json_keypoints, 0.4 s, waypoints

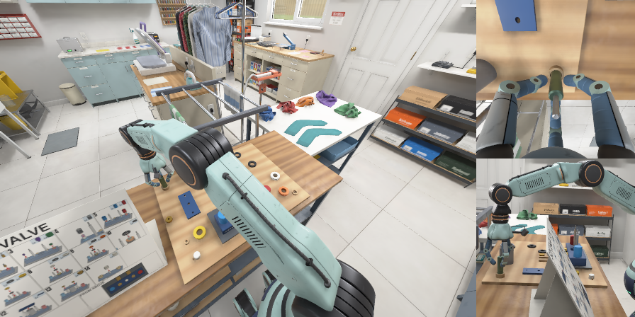R 602 208 73, 0 0 -100, 51 86 -1, 31, tips 0 -24 146, 20 12 146, -20 12 147. Base. Camera 43 165 634, 60 -39 -69, -55 -84 0
{"arm": {"points": [601.9, 208.1, 193.4, 588.6, 185.7, 73.6, 614.6, 229.5, 73.3], "thumb": [0.0, -23.8, 146.5], "index": [20.3, 11.7, 146.3], "middle": [-20.2, 11.6, 146.5]}, "base": [0.0, 0.0, 0.000]}

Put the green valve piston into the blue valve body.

{"arm": {"points": [601.0, 207.8, 193.1, 591.3, 189.1, 73.2, 612.4, 224.6, 73.1], "thumb": [0.0, -18.8, 146.5], "index": [16.3, 9.7, 146.3], "middle": [-16.2, 9.6, 146.5]}, "base": [0.2, -0.2, 0.000]}
